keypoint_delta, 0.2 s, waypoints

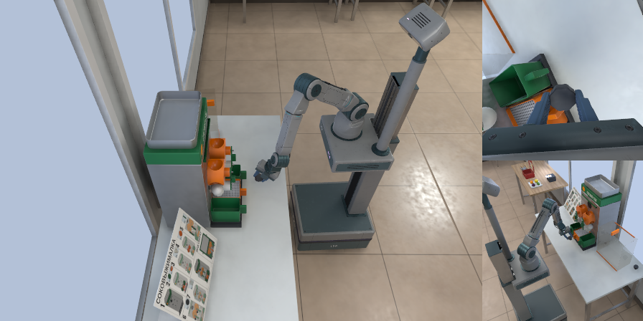R 80 1410 1105, -39 89 25, 82 45 -34, 40. Base. Camera 1547, -1 76 65, 100 1 0

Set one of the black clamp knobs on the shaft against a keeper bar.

R504487484506498492440467524 B500500500
